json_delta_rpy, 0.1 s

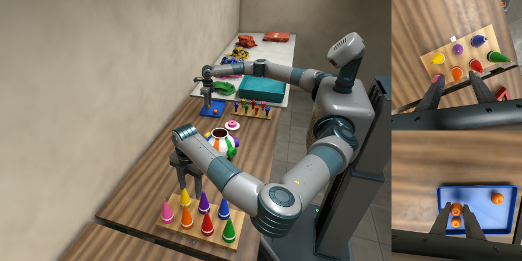R 751 -394 53, 0 0 -100, -13 -99 0, 32. L 547 461 207, 0 0 -100, -96 26 0, 62. Base. Camera 285 1012 930, 31 -75 -59, -94 -34 -5

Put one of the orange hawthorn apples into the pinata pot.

{"right": {"position": {"x": -8.6, "y": 19.5, "z": 13.4}, "grip": 0.24}}
